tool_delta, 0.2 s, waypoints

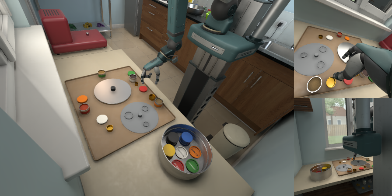R 81 483 595, 6 95 -29, -100 5 -5, 40, tips 15 9 124, 15 84 125, 6 44 74. Base. Camera 626, 10 71 69, 99 -14 0

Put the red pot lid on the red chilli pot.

R447512520492504514499t500501500i500499500m500500499 B500500500
